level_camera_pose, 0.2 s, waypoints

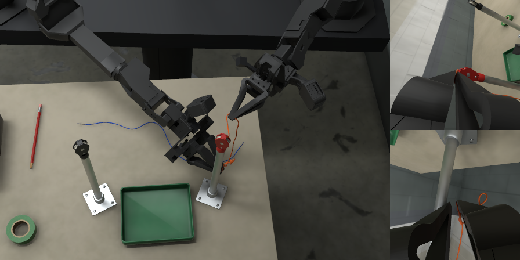R 98 1066 443, 71 28 -64, 51 42 75, 11. L 111 853 459, -61 15 -78, 4 99 16, 2. Camera 1178, 4 89 45, 100 -4 0
R525767361571528436551542575011 L528713365439515422504599516002

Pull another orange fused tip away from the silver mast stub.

L528713365438514423503599516001
